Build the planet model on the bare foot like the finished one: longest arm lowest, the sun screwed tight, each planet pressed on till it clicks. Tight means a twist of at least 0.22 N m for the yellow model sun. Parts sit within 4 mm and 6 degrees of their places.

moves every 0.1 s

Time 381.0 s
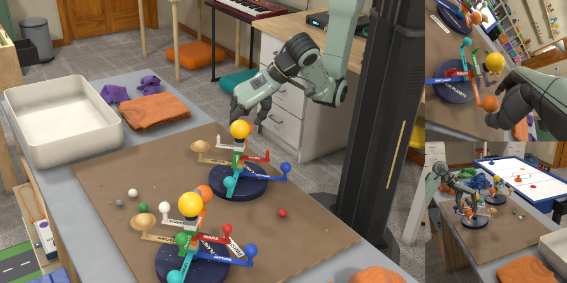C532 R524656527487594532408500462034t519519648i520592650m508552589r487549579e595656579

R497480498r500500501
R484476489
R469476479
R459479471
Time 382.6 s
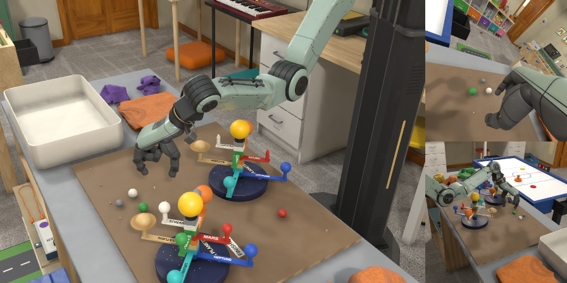C532 R463671485502600507402501517034t519519648i520593650m508552589r487549580e553630540

R480528486493513503500
R485523489494510502500
R491515493496506502500
hold
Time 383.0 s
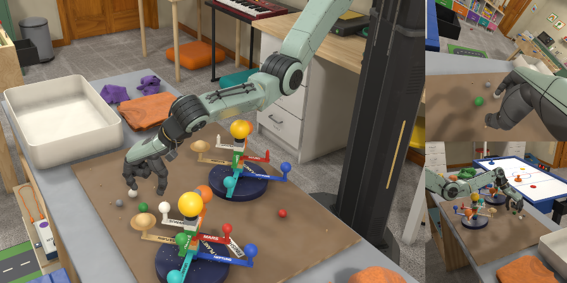C532 R457679480500600501405500530034t519519648i520593650m508552589r487549580e548623536

R500501499499501501500
hold
hold
R499504497t500504500i500496500
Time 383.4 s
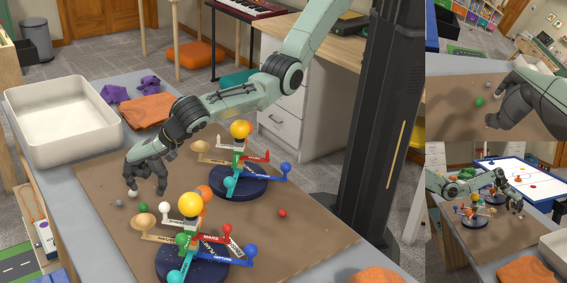C532 R457679480500600500405500530034t519519648i520593650m508552589r487549580e548623536

R498507492t500505500i500495500
R496510487i500495500
R496514485t500504500i500495500
R496514488t500503500
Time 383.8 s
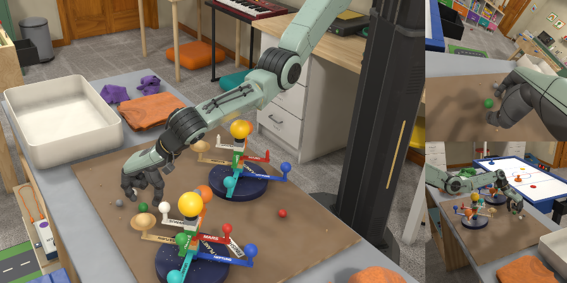C532 R455685474500600501405500530025t520525648i520586650m508552589r487549580e545617531

R498511494t500503500
R499507498i500495499
Rt500510498i501488497m500500497r500500497
Rt500501500i500501500m499500500r500499500
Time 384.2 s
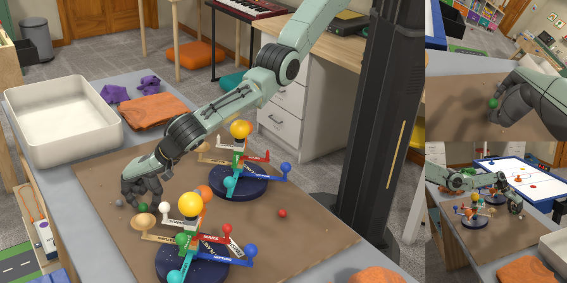C532 R455687473500600500405500530018t520529648i520579649m508552588r487549579e544613529

Rr500500501
Ri499505501m500500502
Rt500502500i500497500
Rt500506500i500493500
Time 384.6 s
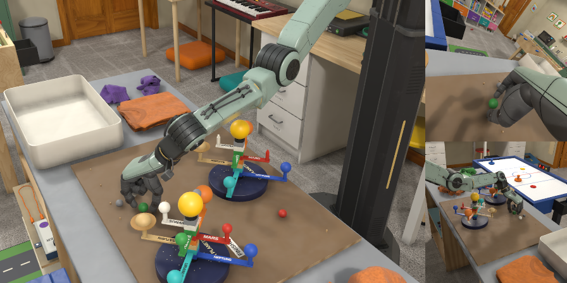C532 R455687473500600500405500530018t520529648i520581650m508552589r487549580e544613529

Rt500510500i501490500
Rt500501500i500499500
Rt500504499i500497499m500500498r500500498
Rt501507498i501493498m500499496r500500496
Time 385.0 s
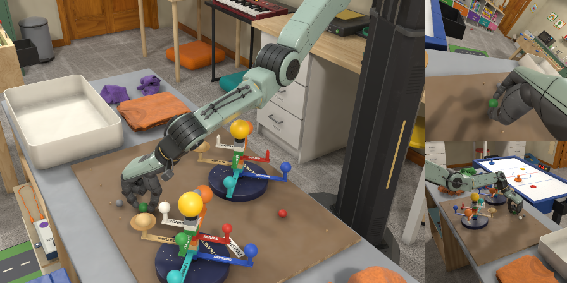C532 R455687473500600500405500530010t520535648i521576650m508552588r487549579e544613529

R500496500t501509498i501492498
R500490500m500500496r500500496
R501485500m500500496r500500497
R501484500m500500496r500500497
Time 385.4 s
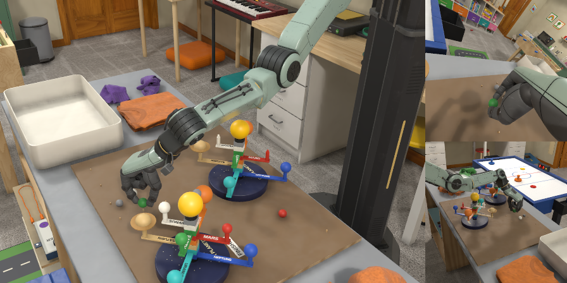C532 R455682473500600500405500530008t520536648i521575649m508552583r487549574e545615530

R500488500m500500496r500501497
R500495500
Rm500500496r500501497
hold
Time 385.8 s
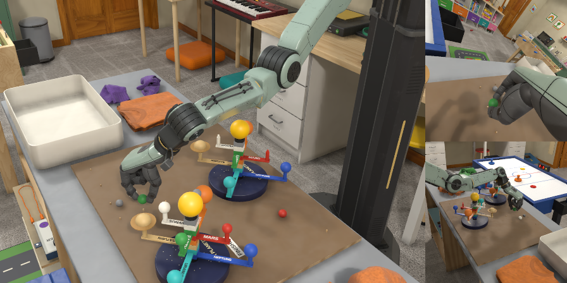C532 R455680473500600500405500530008t520536648i521575649m508552578r487550570e545615530

Rm500501497r500501497
R504495501500499500500
R510489502500498500500
R517484504500497500500
